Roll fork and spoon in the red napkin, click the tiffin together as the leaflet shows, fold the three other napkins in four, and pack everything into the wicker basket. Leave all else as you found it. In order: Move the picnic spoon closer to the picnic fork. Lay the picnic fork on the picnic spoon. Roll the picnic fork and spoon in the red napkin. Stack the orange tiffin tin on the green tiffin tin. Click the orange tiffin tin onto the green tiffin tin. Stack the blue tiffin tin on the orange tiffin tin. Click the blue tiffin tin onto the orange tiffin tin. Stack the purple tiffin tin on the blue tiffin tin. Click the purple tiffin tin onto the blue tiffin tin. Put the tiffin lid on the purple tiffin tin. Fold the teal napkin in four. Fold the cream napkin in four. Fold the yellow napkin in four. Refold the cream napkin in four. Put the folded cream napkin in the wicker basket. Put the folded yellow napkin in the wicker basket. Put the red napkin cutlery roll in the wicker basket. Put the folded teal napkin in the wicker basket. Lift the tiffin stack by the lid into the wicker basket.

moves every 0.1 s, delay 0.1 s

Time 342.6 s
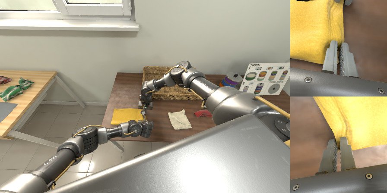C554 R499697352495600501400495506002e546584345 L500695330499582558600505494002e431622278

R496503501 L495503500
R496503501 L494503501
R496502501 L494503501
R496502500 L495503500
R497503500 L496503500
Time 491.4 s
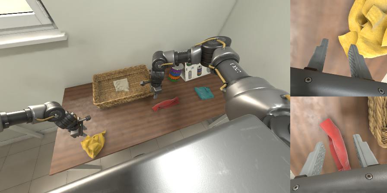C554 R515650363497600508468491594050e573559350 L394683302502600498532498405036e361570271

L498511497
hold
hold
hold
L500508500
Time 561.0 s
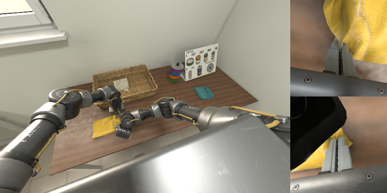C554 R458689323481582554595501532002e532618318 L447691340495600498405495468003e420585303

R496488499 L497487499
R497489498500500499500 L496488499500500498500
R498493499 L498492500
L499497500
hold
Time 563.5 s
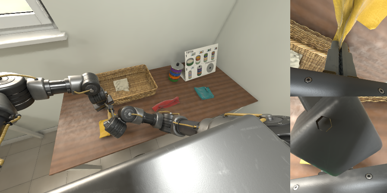C554 R448652320464573558581494558002e533630301 L434653338489596524419505441003e392560299

R502484503507490501500e510492519 L496480499507489501500e503477503
R502485503508490501500e510490522 L497483500507490501500e503481503
R501486504508489500500e508489521 L497484500507490500500e504482503
R501487505507489499500e507489519 L498485500507490499500e505480503
R501488505507490498500e508486521 L498486500507491499500e504484502
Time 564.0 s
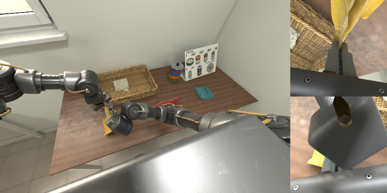C554 R449644322452565559568486572002e537625312 L432644337483592534432514428003e393549300

R502489506507491498500e509481525 L499487500508491499500e503490501
R503489507508490498500e507476529 L499488500508490498500e505487502
R503490508508490498500e504468533 L499488500507490498500e509482503
R502490508507490498500e499458537 L499489500507490498500e509486503
R502490508507490498500e493441543 L499489500508490499500e509490503
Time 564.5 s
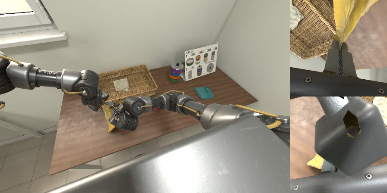C554 R450639325444558559555473579002e540614325 L431638337479588543445526420003e396543301

R501490508507490498500e485421546 L498489500507491499500e512488504
R502491509507490498500e478402540 L499489500507491498500e515483504
R503491509507490497500e470395526 L499489500507490498500e516485503
R503490510508490497500e464396507 L499489500508490498500e519485503
R503489511508490497500e459404491 L499488500508491498500e521483504
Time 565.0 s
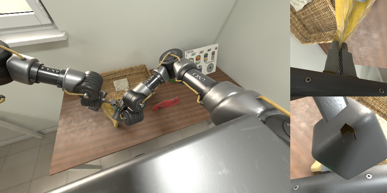C554 R451633329435552555539460583002e530570345 L431632337474582550461539416003e402536302

R504488512508491496500e468428484 L500489500508491498500e517487503
R504487512508491495500e481451486 L500489501508491497500e513492502
R503488511508491495500e499473495 L500490503508492496500e515491502
R501488512508492495500e517492507 L500491504508493496500e517486501
R501487513509492496500e525499512 L500492504508492496500e516490501
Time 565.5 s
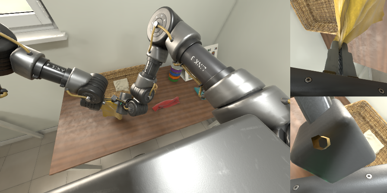C554 R453627336430549552521445581002e518535340 L431626339470576558477553419003e411529304

R501486513509492496500e524498510 L501491504509492496500e514494502
R500484512509491496500e521493507 L500489504509492496500e517491501
R498483512509491496500e520491505 L498489504509492496500e522487501
R498482513508492495500e521489505 L498488504509492496500e519489500
R498480514507493494500e522484503 L499486506508492496500e511491500
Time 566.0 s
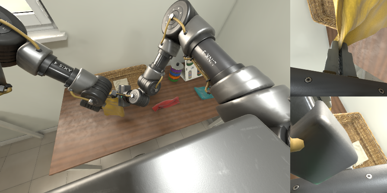C554 R452619343426547548504431573002e529533345 L430621341466568565494567426003e420523305

R499477516504494493500e522477500 L499482509505493494500e495487494
R498473517501495492500e521473497 L498479512502494492500e479481489
R497470517500497492500e519473496 L495475515501496491500e469478485
R496471516500498493500e517480497 L495474516500497491500e464484485
R496477513500498494500e515488499 L496479514500498493500e469491487
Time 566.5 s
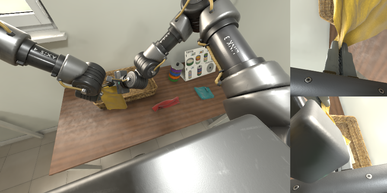C554 R451605351428554544488428569002e541521344 L429610347468568566511572431003e416515301

R498484510500499496500e511495500 L497486511500498495500
R501491506500500498500e506498500 L499492507
Re502499500
hold
hold
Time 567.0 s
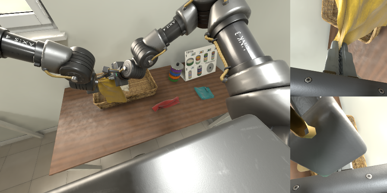C554 R450599355430558543483429569002e546518344 L428604351471570565517571431003e406512296

hold
hold
L500500500
hold
hold
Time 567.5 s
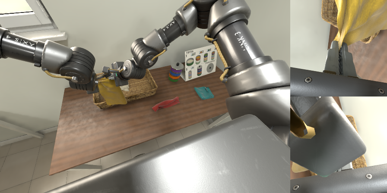C554 R450599355430558543483429569002e546518344 L428604351471570565517570431003e407512297

hold
hold
hold
R500500500
hold
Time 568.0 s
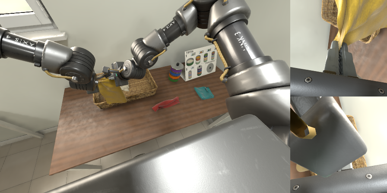C554 R450599355430558543483429568002e546518344 L428604351471570565516571431003e407512297

hold
hold
hold
hold
hold
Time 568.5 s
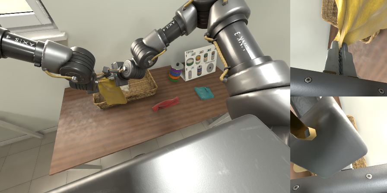C554 R450599355430558543483429568002e546518344 L428604351471570565516571431003e407512297

hold
hold
hold
hold
hold
hold
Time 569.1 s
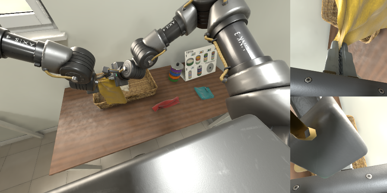C554 R450599355430558543483429568002e546518344 L428604351471570565516571431003e407512297

hold
B504500501
B515500504
B529500509
B541500512
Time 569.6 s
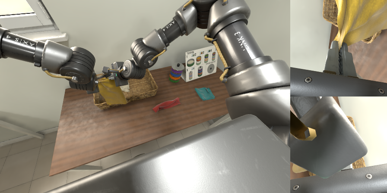C554 R450598356430557543484429568002e545518347 L428603352470570565516571432003e406512299

R497504507499500499500 B550501515
R498503505 B555501517
B553501515
B549501512
B539500511
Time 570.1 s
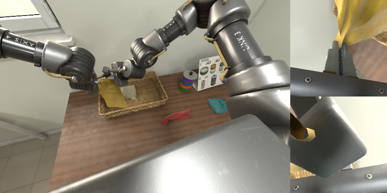C554 R450599355431558542483430569002e548517340 L428605351471571565517570431003e409512293

B527500507
B513500504
hold
hold
hold
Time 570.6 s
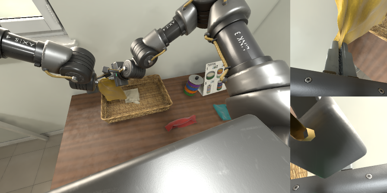C554 R450599355431558542483429569002e546517344 L428604351471570565517570431003e407512296

hold
hold
hold
L500500500
hold
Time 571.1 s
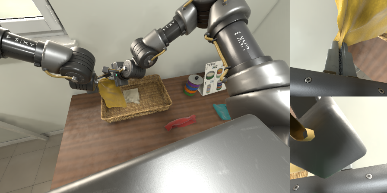C554 R450599355431558542483429569002e546517343 L428604351471570565517570431003e407512296

hold
hold
hold
hold
hold
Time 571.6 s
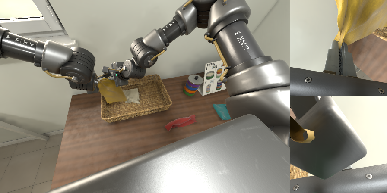C554 R450599355431558543483429569002e546517344 L428604351471570565516571431003e407512297

hold
hold
hold
R500500500
hold
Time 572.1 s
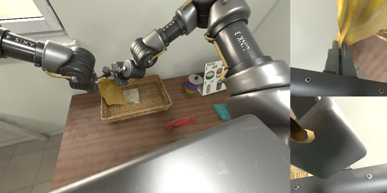C554 R450599355431558543483429569002e546517344 L428604351471570565516571431003e407512297

hold
hold
hold
hold
hold
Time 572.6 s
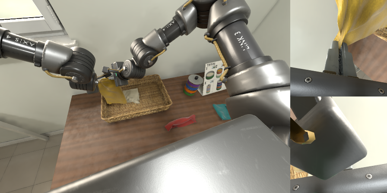C554 R450599355431558543483429569002e546517344 L428604351471570565516571431003e407512297

hold
hold
hold
hold
hold
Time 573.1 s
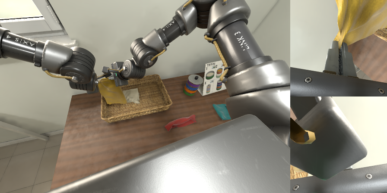C554 R450599355431558543483429569002e546517344 L428604351471570565516570431003e407512297

hold
hold
hold
hold
hold
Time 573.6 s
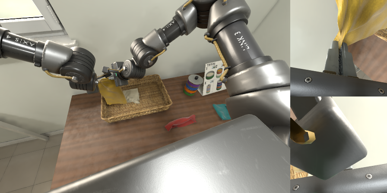C554 R450599355431558543483429569002e546517344 L428604351471570565516570431003e407512297

hold
hold
hold
hold
hold
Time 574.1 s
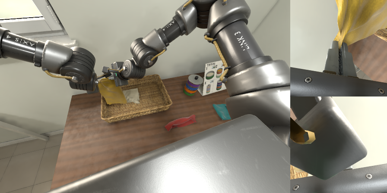C554 R450599355431558543483429569002e546517344 L428604351471570565516571431003e407512297

hold
R499507502499500500500e504512505 L499507502499500500500
R498516505498500499500e507526510 L498515504498500499500
R498524508496500499500e505530510 L497523508497500499500
R497529510496500499500e500525507 L496528509496500499500
R496531509496500499500e496523505 L496530509496500498500
